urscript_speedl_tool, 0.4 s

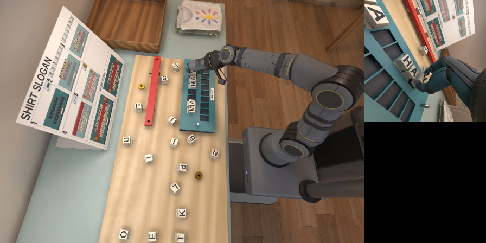R 94 680 505, 1 94 35, -100 -2 7, 11, tips 13 23 104, 13 55 105, 5 37 54. Base. Camera 739, 6 93 37, 100 -7 0

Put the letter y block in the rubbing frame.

speedl(in_tool([0.000, 0.000, 0.000, 0.00, -0.10, 0.00]), a=5)
rq_move(255)
set_thumb([0.000, 0.000, 0.000])
set_index([0.000, 0.000, 0.000])
set_middle([0.000, 0.000, 0.000])
set_base([0.000, 0.000, 0.000])
